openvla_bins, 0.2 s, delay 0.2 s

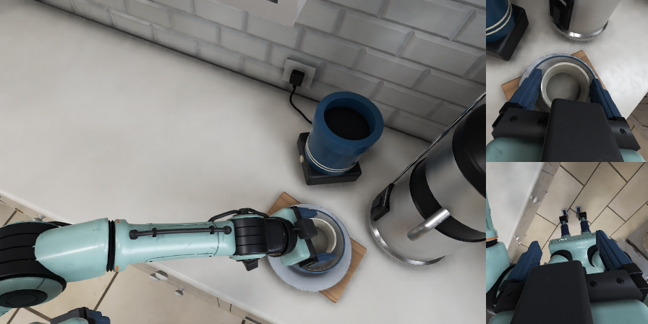R -159 241 378, -5 47 88, 37 83 -42, 94. L 155 154 690, 67 15 72, 29 85 -44, 82. Camera 781, 5 -47 -88

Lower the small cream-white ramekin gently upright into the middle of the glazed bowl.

128 128 128 128 128 128 255 128 131 134 129 127 129 190
